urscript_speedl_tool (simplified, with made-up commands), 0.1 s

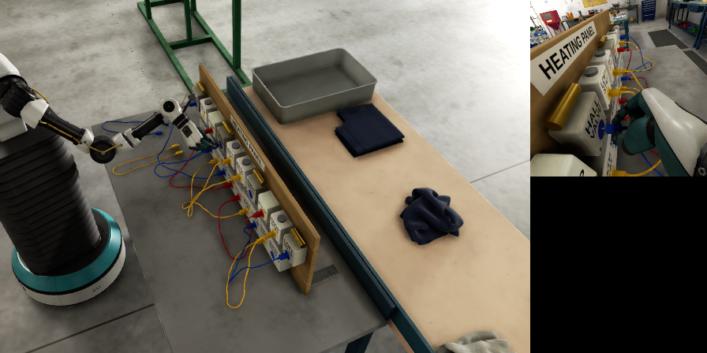R -153 1309 1412, 70 69 15, 21 -1 -98, 1, tips 10 35 123, 19 58 125, 6 45 62, -10 42 56, -22 42 51. Base. Camera 1506, 3 72 69, 100 -4 0

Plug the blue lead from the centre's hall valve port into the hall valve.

speedl(in_tool([-0.009, 0.008, -0.017, 0.07, 0.02, -0.02]), a=5)
rq_move(255)
set_thumb([0.000, 0.000, 0.000])
set_index([0.000, 0.000, 0.000])
set_middle([0.000, 0.000, 0.000])
set_ring([0.000, 0.000, 0.000])
set_little([0.000, 0.000, 0.000])
set_base([0.000, 0.000, 0.00])
